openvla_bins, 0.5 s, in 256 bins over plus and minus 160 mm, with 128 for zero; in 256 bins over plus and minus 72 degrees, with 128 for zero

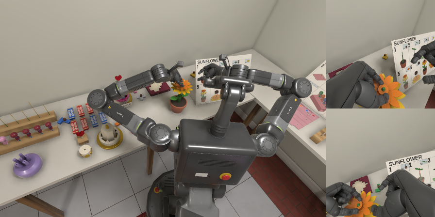R 201 -179 952, -75 32 57, 18 -73 66, 24, tips 15 20 125, 15 74 125, 6 44 74, -10 40 66, -21 39 59. L 106 -147 996, 59 52 62, 3 75 -66, 11, tips 16 -27 124, 15 -63 126, 6 -44 68, -10 -41 60, -21 -40 54. Base. Camera 886, 8 -64 -76

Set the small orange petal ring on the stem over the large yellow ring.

128 128 128 128 128 128 65 128 128 128 128 128 128 128 128 128 128 128 128 128 128 128 127 130 131 128 128 128 0 128 128 128 128 129 127 128 128 128 128 128 128 128 128 129 128 128 128
